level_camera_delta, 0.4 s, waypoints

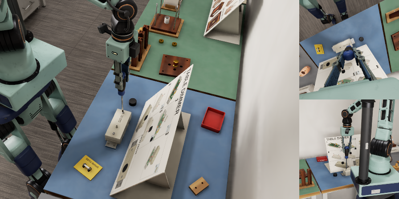R -43 679 669, 0 100 0, 41 0 91, 31. Base. Camera 1750, 6 76 65, 100 -7 0

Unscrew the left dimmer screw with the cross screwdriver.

R504501502500602500470 B500500500
